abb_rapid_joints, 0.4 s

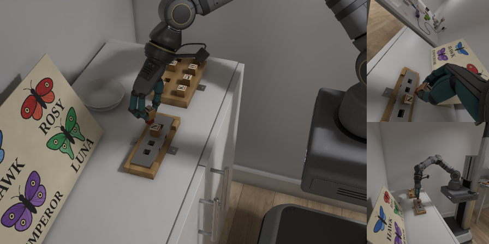R joints 38 51 72 92 -28 42 -36, 517 189 106, 0 0 -100, 39 92 0, 15, tips 13 25 104, 17 53 105, 3 53 105. Torso joints 478. Base. Camera 229 804 728, 23 -68 -70, -95 -32 -1
MoveAbsJ [37.5,50.8,71.9,92.4,-28.2,42.0,-36.2], vmax, fine, tool0;
g_MoveTo 14.9;
Set_thumb [13.1,25.4,104.1];
Set_index [17.4,52.8,105.0];
Set_middle [2.9,53.0,105.3];
Set_torso [477.9];
Set_base [0.0,0.0,0.0];

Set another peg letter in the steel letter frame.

MoveAbsJ [26.6,62.9,73.6,78.9,-29.6,56.0,-55.1], vmax, fine, tool0;
g_MoveTo 0.5;
Set_thumb [14.2,41.7,99.0];
Set_index [17.0,41.6,101.2];
Set_middle [3.7,47.9,102.6];
Set_base [0.1,0.0,0.0];
